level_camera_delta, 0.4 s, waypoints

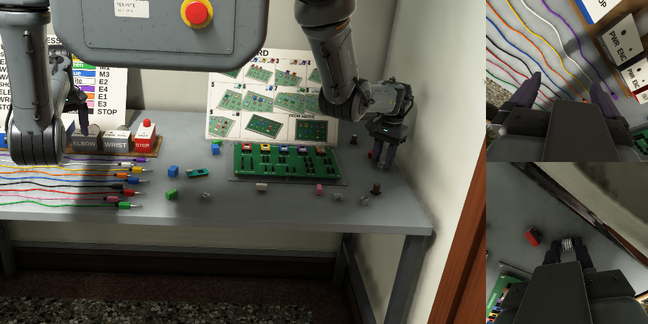R 452 676 1321, 0 100 0, 73 0 -68, 31. L -442 594 1221, 0 100 0, 76 0 65, 94. Base. Camera 696, 3 47 88, 100 -5 0

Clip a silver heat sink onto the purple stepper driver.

R501501501500500500479 L500500500 B500499500
